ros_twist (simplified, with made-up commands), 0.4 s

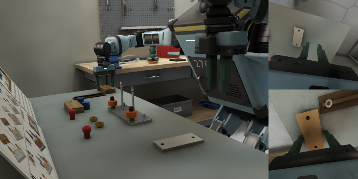R 418 -470 22, -1 0 -100, 100 -1 -1, 72. L 442 368 168, 0 0 -100, 1 100 0, 27. Base. Camera 864 785 290, -43 -88 -21, -89 45 -5

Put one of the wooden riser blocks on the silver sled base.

right_twist: {linear: {x: 0.000, y: 0.000, z: -0.008}, angular: {x: 0.00, y: 0.00, z: 0.00}}
right_gripper: {position: 0.072}
left_twist: {linear: {x: 0.000, y: 0.000, z: 0.000}, angular: {x: 0.00, y: 0.00, z: 0.00}}
left_gripper: {position: 0.027}
cmd_vel: {linear: {x: 0.000, y: 0.000}, angular: {z: 0.000}}
